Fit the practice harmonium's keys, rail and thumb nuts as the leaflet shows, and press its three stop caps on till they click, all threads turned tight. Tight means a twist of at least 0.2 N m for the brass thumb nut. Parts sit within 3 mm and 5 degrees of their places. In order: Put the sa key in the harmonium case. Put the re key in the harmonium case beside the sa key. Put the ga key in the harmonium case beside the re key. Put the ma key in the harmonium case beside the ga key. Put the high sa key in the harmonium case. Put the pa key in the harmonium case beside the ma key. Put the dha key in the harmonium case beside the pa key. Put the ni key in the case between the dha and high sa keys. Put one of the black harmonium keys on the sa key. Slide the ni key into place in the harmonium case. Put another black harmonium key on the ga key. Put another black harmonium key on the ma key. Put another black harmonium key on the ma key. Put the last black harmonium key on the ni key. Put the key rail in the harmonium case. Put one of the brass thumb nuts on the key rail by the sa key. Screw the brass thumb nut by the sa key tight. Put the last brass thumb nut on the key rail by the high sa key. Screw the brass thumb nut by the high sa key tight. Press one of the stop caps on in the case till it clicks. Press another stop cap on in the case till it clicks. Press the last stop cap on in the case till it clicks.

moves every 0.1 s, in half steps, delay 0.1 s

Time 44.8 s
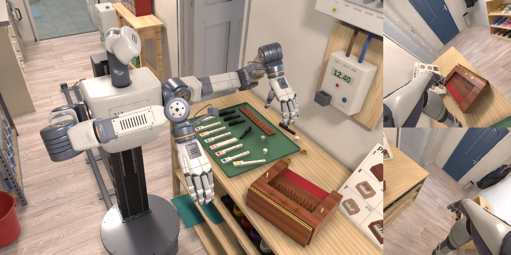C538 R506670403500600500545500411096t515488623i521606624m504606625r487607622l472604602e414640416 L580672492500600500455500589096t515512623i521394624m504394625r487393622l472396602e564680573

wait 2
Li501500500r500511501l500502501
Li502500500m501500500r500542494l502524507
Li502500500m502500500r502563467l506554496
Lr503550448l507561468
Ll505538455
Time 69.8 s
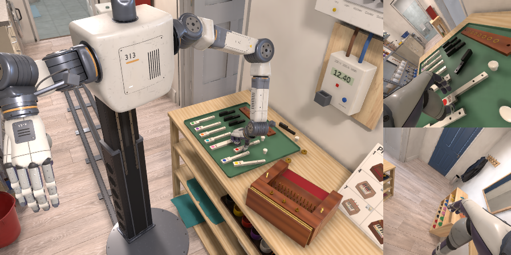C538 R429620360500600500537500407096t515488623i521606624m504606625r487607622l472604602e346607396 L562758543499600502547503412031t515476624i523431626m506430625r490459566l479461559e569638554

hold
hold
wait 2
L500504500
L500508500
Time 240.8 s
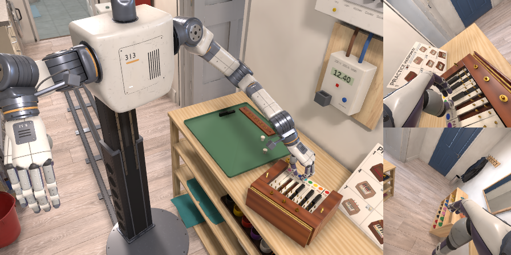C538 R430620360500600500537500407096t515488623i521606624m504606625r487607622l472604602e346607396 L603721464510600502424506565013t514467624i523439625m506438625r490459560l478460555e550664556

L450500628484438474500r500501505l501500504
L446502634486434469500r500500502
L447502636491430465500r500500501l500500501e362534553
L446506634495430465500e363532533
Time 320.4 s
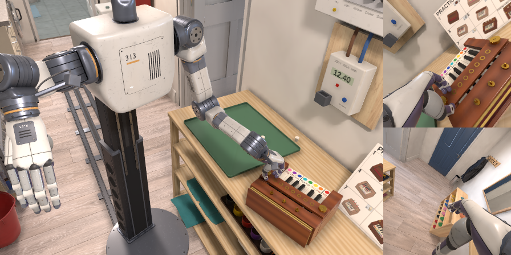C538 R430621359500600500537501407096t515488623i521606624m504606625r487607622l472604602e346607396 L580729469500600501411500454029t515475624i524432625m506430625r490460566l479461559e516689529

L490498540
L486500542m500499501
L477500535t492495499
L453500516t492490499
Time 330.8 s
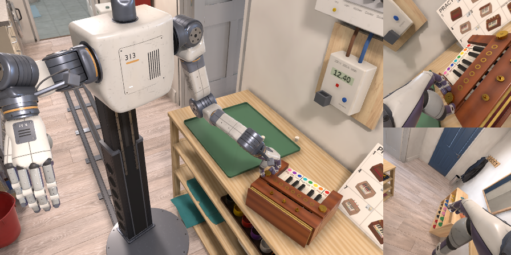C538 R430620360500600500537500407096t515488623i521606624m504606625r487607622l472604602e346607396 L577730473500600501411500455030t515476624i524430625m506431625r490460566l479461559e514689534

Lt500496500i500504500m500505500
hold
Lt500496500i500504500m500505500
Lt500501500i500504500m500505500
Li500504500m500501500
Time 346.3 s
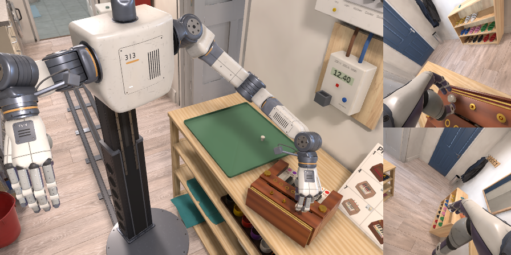C538 R430620360500600500537500407096t515488623i521606624m504606625r487607622l472604602e346607396 L596725432500600500502500600029t515476624i524432625m506431625r490459560l478460554e559663525

L499490586500456500500r500500502
L497500617500440500500r500500502l500500502
L496500634500428500500r500500502
L494498641500424500500r500500502
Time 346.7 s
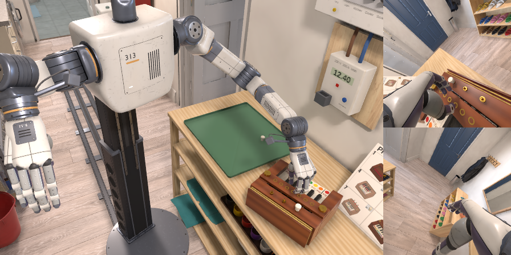C538 R430620360500600500537500407096t515488623i521606624m504606625r487607622l472604602e346607396 L596722451501600500468500595029t515475624i524431625m506431625r490459563l478460559e557661545

L494498646500422500500r500500502e438488618
L496498647500420500500
L497500649500418500500r500501501
L499502648502418499500
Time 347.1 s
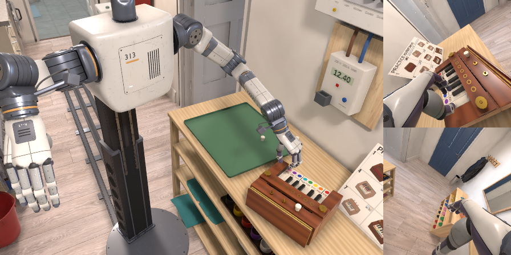C538 R430620360500600500537500407096t515488623i521606624m504606625r487607622l472604602e346607396 L595721481501600500423501564029t515475624i524431625m506431625r490459565l478460559e546659570

L499502648502420499500
L498504651502420499500
L496508651502418499500
L495526650503418501500
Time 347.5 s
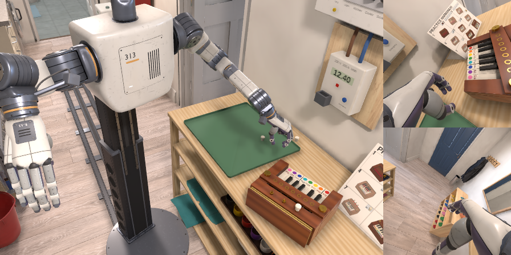C538 R430620360500600500537500407096t515488623i521606624m504606625r487607622l472604602e346607396 L594721511502600500401502513029t515475624i524431625m506431625r490460566l478460559e528659584

L496548651503418501500
L495576650503420501500e424540486
L494594646503422501500e441542473
L493600627503432501500e459542464
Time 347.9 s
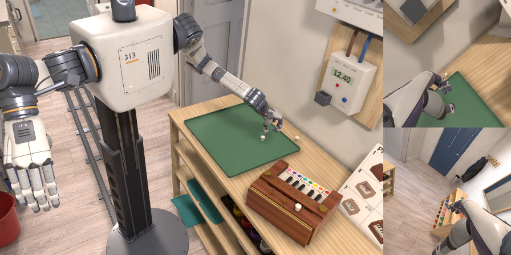C538 R430620360500600500537500407096t515488623i521606624m504606625r487607622l472604602e346607396 L593731542502600501409502458029t515475624i524431625m506431625r490460566l478460559e510665585

L493594605503442501500e476538460
L495572570502460499500e490530468
L495546538500476500500
L496524517
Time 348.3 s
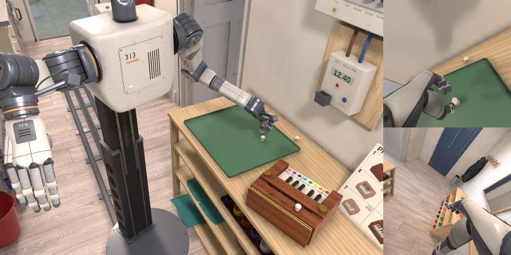C538 R430620360500600500537500407096t515488623i521606624m504606625r487607622l472604602e346607396 L593747561502600502429503429029t515475624i524431625m506431625r490460566l478460559e504672579

L498508505
hold
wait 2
L497516499t500503500i500497500m500497500
L497528499500498500500
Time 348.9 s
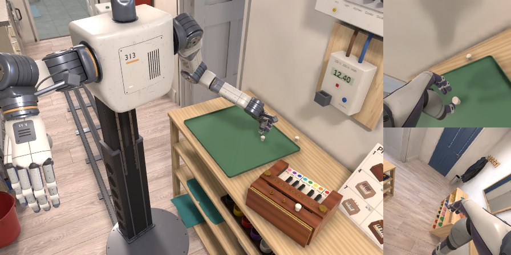C538 R430620360500600500537500407096t515488623i521606624m504606625r487607622l472604602e346607396 L592749562501600502431503427029t515475624i524431625m506431625r490460566l478460559e504673578

L497532499
L497530499
L499526498
L500522500
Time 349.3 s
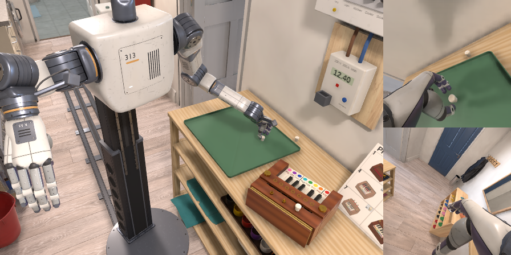C538 R430620360500600500537500407096t515488623i521606624m504606625r487607622l472604602e346607396 L592755562501600502432503427034t515478624i524428625m506428625r490460566l478460559e504675575

hold
L500504500
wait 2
Lt500494500i500505500m500504500
hold
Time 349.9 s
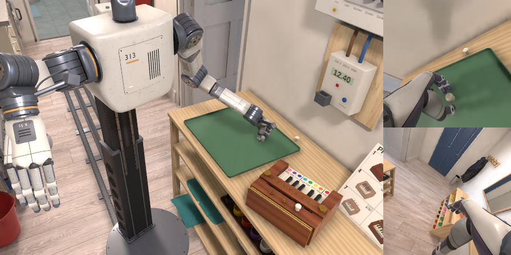C538 R430620360500600500537500407096t515488623i521606624m504606625r487607622l472604602e346607396 L592758562501600502432503427034t515478624i524428625m506428625r490460566l478460559e504676574

Lt500494500i500505500m500504500
Lt500495500i500505500m500504500
Lt500496500i500505500m500504500
Lt500496500i500505500m500504500
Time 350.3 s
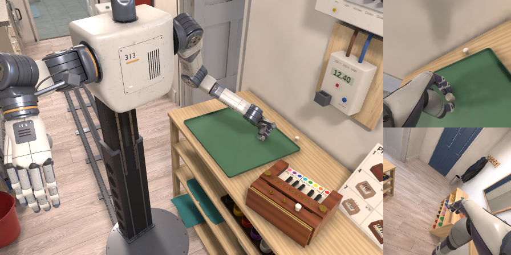C538 R430620360500600500537500407096t515488623i521606624m504606625r487607622l472604602e346607396 L592758562501600502432503427022t515471624i524435625m506433625r490460566l478460559e504676574

Lt500496500i500505500m500504500
Lt500501500i499500500m500504501
Lt500501500m500504501
Lm500505500
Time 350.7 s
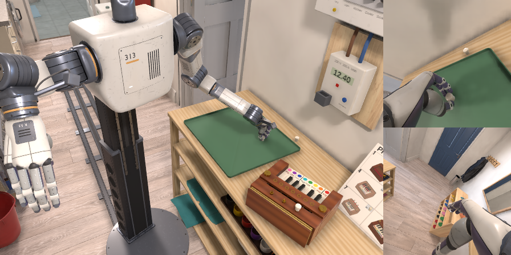C538 R430620360500600500537500407096t515488623i521606624m504606625r487607622l472604602e346607396 L592758562501600502432503427016t515469625i524438626m506438625r490460566l478460559e504676574

Lt501491498i500505499m500502499
Lt501486496i499508498m500502497r500500497l501500498
L500494500t501488497i500506499m500501498
L500480500t501489497i499506498m500503498r500500497l501500497
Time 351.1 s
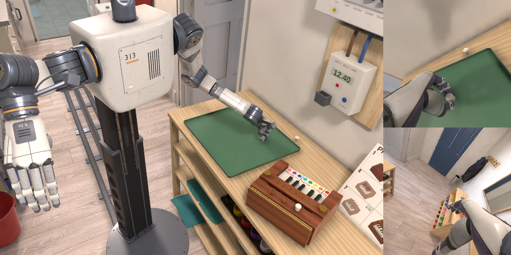C538 R430620360500600500537500407096t515488623i521606624m504606625r487607622l472604602e346607396 L592758562501600502432503427014t515468624i524439626m506440625r490460565l479460559e504676574

L500452496500502500500t502488496i499508497m500505498r500500497
L500418489500506500500t502487496i498509497r500500497l500500498e495474536
L499392468500514500500m500505498r500500497l500500498e497464544
L497380441500524500500t502485495i498510497m500506498r500500497l500500498e505464541
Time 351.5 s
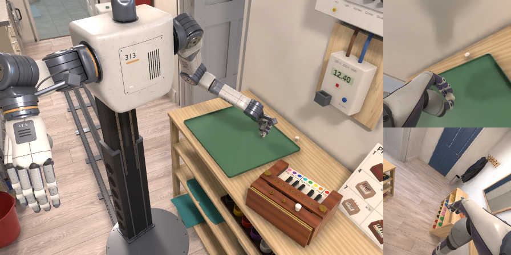C538 R430620360500600500537500407096t515488623i521606624m504606625r487607622l472604602e346607396 L592748561502600502431503428013t515467624i524439625m506440625r490460561l479460556e503673578

L496378412498536501500t502483495l500499498e517466534
L495390386499546503500t503482494i498511496m500507497r500499498l500499498e533472524
L495414369499554503500l500499498e549480509
L495450363501558502500r500499499e556490496
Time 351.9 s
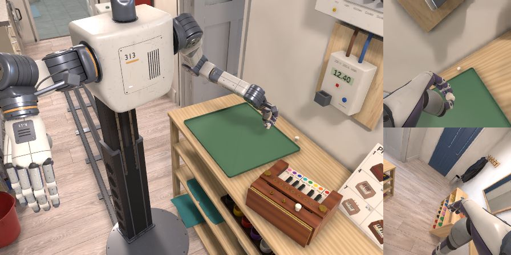C538 R430620360500600500537500407096t515488623i521606624m504606625r487607622l472604602e346607396 L591724544502600502416503446012t515466624i524439626m506440625r490460558l479459553e506666585

L494476361499560503500r500499499l500499499e562500483
L496492360498558501500e565504473
L493498359498558501500
L493500359498558501500r499499499
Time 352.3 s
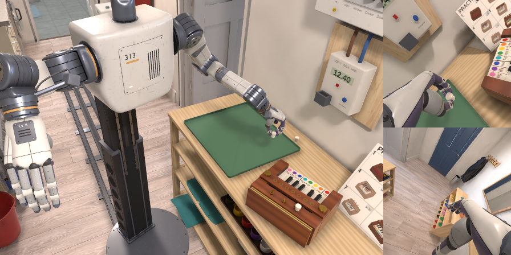C538 R430620360500600500537500407096t515488623i521606624m504606625r487607622l472604602e346607396 L590717516502600501401502484012t515467624i524439625m507440625r490459557l478458551e519666582

L493500359499560503500
L495500358499560503500
L495500358498560501500
L496502360498558501500
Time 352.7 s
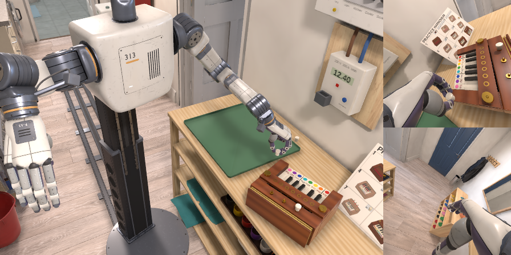C538 R430620360500600500537500407096t515488623i521606624m504606625r487607622l472604602e346607396 L589717487501600501403501526012t515467624i524439625m507440625r490458556l478458551e532668571

L495500358498558501500
L496500360498558501500
L495500375498552501500
L496504394498544501500
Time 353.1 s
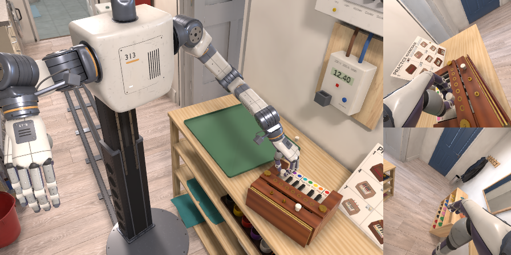C538 R430620360500600500537500407096t515488623i521606624m504606625r487607622l472604602e346607396 L588717459501600501422500562012t515467624i524439625m507440625r490458556l478458551e543671554

L498514422498532501500
L499528451498520501500
L500536477498510501500
L499532492
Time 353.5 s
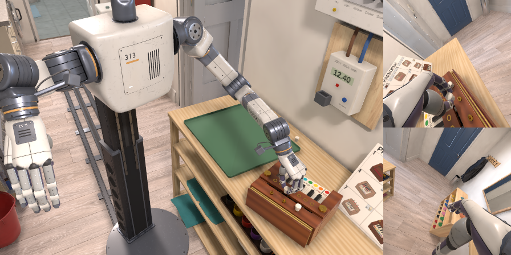C538 R430620360500600500537500407096t515488623i521606624m504606625r487607622l472604602e346607396 L587720442500600501439500579012t515467624i524439625m507440625r490458556l478458551e548671541

L499522498
hold
L500502500
hold
